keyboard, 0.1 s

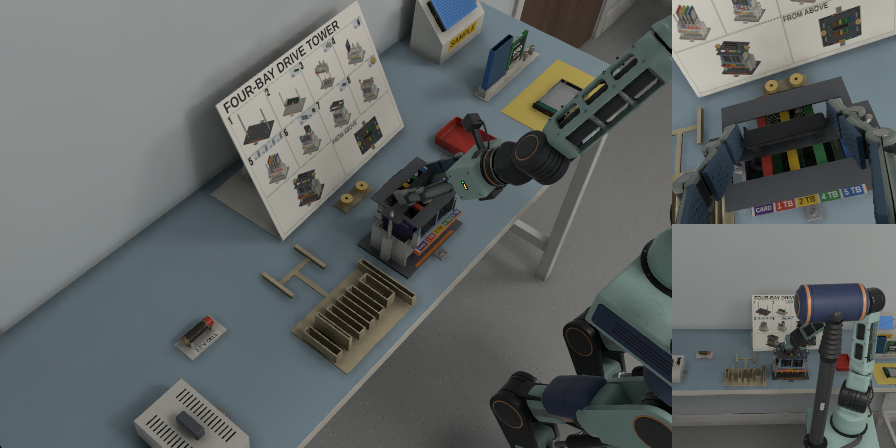R 199 1058 999, -55 70 46, 64 0 77, 87. Base. Camera 1212, 3 76 64, 100 -4 0

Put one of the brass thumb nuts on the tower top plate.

> a1 r11 w1 x40
